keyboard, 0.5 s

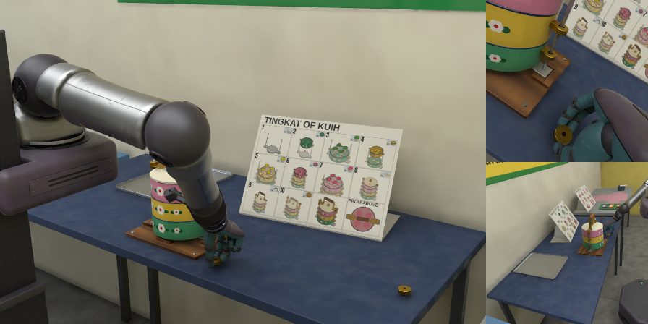R -71 638 1272, -15 98 9, 52 0 86, 20, tips 15 29 124, 24 65 125, 6 64 125, -10 40 62, -21 40 56. Base. Camera 659, 0 30 95, 100 1 0

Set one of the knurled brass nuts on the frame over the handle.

> a3 r113 w21 q8 x15 ring 0 1 -3 little -1 1 -3
